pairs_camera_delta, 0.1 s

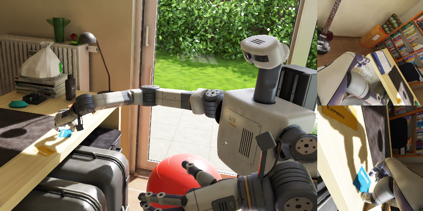R -438 115 1386, -12 56 82, -99 -1 -14, 29, tips 15 16 125, 15 77 125, 6 44 74, -10 40 66, -21 39 60. L 16 148 568, -67 -13 73, 70 -43 57, 96, tips 15 12 123, 21 -106 124, 4 -106 125, -13 -107 122, -28 -104 102. Base. Camera 643, 7 -93 -35

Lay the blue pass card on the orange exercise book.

R: position x=+0 y=+1 z=+1 rotation rx=+0.0 ry=-0.3 rz=-0.1 grip=+1 thumb thumb_x=+0 thumb_y=+0 thumb_z=+0 index index_x=+0 index_y=+0 index_z=+0 middle middle_x=+0 middle_y=+1 middle_z=+0 ring ring_x=+0 ring_y=+0 ring_z=+1 little little_x=+0 little_y=+0 little_z=+1 | L: position x=+0 y=+0 z=+0 | base forward=+0 left=+0 turn_left=+0.0
